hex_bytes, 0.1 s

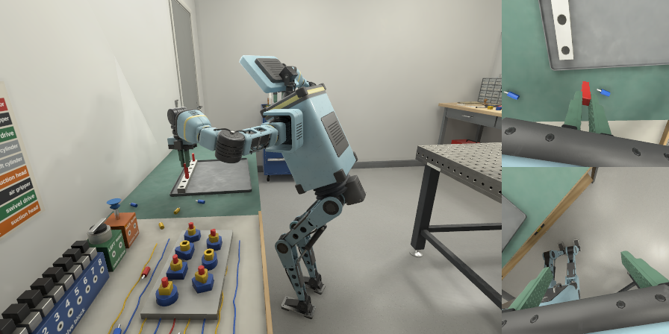R 178 196 1790, 0 100 0, 49 1 87, 110. L -298 366 1117, 2 100 0, 97 -2 -22, 12. Base. Camera 528, -1 33 94, 100 4 0

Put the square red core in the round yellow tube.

8008008008008008000006978957FF80380A7DCFFF800800800
